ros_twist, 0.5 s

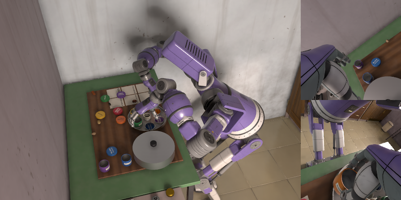R 340 -194 102, 5 -7 -100, -60 79 -9, 45, tips 15 15 124, 24 75 125, 6 75 125, -10 43 56. L 452 168 296, 0 0 -100, -100 0 0, 96, tips 15 12 123, 21 -106 124, 4 -106 125, -13 -107 122. Base. Camera 572 1262 1396, -10 -74 -67, -98 18 -5

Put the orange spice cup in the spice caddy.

right_twist: {linear: {x: -0.002, y: 0.071, z: 0.001}, angular: {x: -0.03, y: -0.01, z: -0.05}}
right_gripper: {position: 0.030}
right_thumb: {thumb_x: 0.000, thumb_y: 0.000, thumb_z: 0.000}
right_index: {index_x: 0.000, index_y: 0.000, index_z: 0.000}
right_middle: {middle_x: 0.000, middle_y: 0.000, middle_z: 0.000}
right_ring: {ring_x: 0.000, ring_y: 0.000, ring_z: 0.000}
left_twist: {linear: {x: 0.000, y: 0.000, z: 0.000}, angular: {x: 0.00, y: 0.00, z: 0.00}}
left_gripper: {position: 0.096}
left_thumb: {thumb_x: 0.000, thumb_y: 0.000, thumb_z: 0.000}
left_index: {index_x: 0.000, index_y: 0.000, index_z: 0.000}
left_middle: {middle_x: 0.000, middle_y: 0.000, middle_z: 0.000}
left_ring: {ring_x: 0.000, ring_y: 0.000, ring_z: 0.000}
cmd_vel: {linear: {x: 0.000, y: 0.000}, angular: {z: 0.000}}
